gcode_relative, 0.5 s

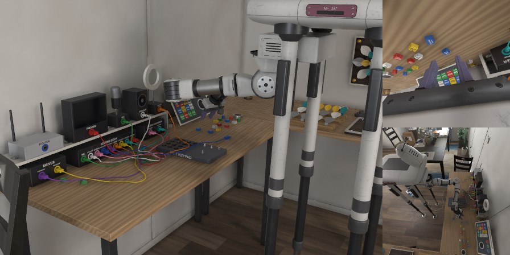R 695 -329 97, 52 -23 -82, 41 91 0, 38. Base. Camera -345 1354 665, 53 -79 -30, -83 -56 1

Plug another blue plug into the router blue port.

G91 G1 X-3.3 Y-28.3 Z-15.7 A0.1 B-0.1 C-1.3 S37.8
